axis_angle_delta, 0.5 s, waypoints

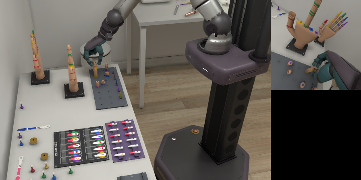R 504 -283 845, -6 3 -100, 90 -43 -7, 18, tips 15 30 125, 24 63 125, 6 64 126, -10 41 64, -22 40 57. Base. Camera 922 966 1629, -37 -72 -58, -90 44 1

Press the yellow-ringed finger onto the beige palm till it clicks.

position: 0.0 -0.1 0.1; rotation: -0.31 -0.57 0.76 4.3; thumb: 0.0 0.0 0.0; index: 0.0 0.0 0.0; middle: 0.0 0.0 0.0; ring: 0.0 -0.1 0.2; little: 0.1 -0.1 0.2
